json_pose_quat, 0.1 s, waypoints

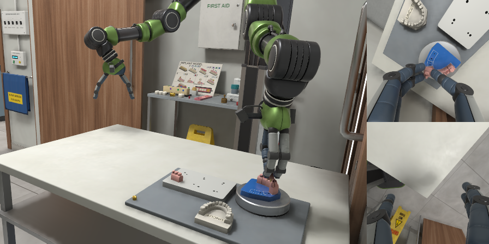R 566 44 148, 0 0 -100, 100 0 0, 126, tips 0 -75 146, 12 74 147, -12 74 147. L 231 738 103, 2 13 -99, -20 -97 -14, 9, tips 0 13 146, 12 -13 146, -12 -13 146. Base. Camera 552 1257 334, -22 -95 -23, -97 22 6
{"right": {"position": [0.566, 0.044, 0.148], "rotation": [0.000, -0.707, -0.707, 0.002], "gripper": 0.126, "thumb": [0.000, -0.075, 0.146], "index": [0.012, 0.074, 0.147], "middle": [-0.012, 0.074, 0.147]}, "left": {"position": [0.231, 0.738, 0.103], "rotation": [0.068, -0.993, 0.100, -0.005], "gripper": 0.009, "thumb": [0.000, 0.013, 0.146], "index": [0.012, -0.013, 0.146], "middle": [-0.012, -0.013, 0.146]}, "base": [0.000, 0.000, 0.000]}

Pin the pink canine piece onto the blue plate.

{"right": {"rotation": [0.000, -0.707, -0.707, 0.001]}, "left": {"position": [0.232, 0.738, 0.091], "rotation": [0.070, -0.993, 0.097, -0.004], "gripper": 0.000, "thumb": [0.000, 0.010, 0.144], "index": [0.012, -0.011, 0.145], "middle": [-0.012, -0.010, 0.145]}, "base": [0.000, 0.000, -0.001]}
